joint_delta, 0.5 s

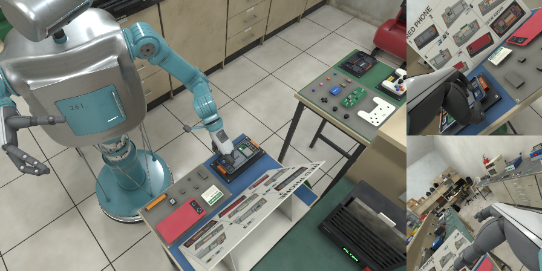R joints 84 35 -40 141 45 -98 148, 449 -67 428, 47 85 -23, 84 -51 -19, 96, tips 15 -12 123, 21 106 124, 4 106 125. L joints 3 36 7 128 20 -87 31, 428 375 27, 2 2 -100, -95 -30 -3, 16, tips 17 -26 107, 17 -68 108, 6 -44 74. Torso joints 310. Base. Camera 907 107 930, -54 22 -81, 40 91 -2

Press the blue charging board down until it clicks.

R500499499499499500500500 L446478497517447562509501t500501500i500499500m500500500 B500500500
